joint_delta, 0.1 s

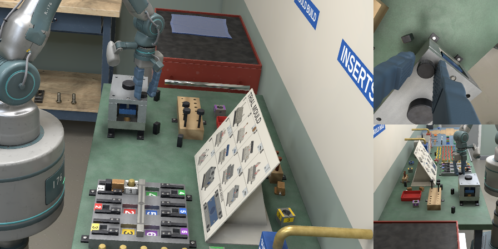R joints -52 24 117 1 41 -76, 311 358 156, -5 -4 -100, -80 -59 6, 32. Torso joints 276. Base. Camera 658 -1260 967, -10 87 -48, 98 17 11

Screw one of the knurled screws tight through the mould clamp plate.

R500502495473509236500 B500500500
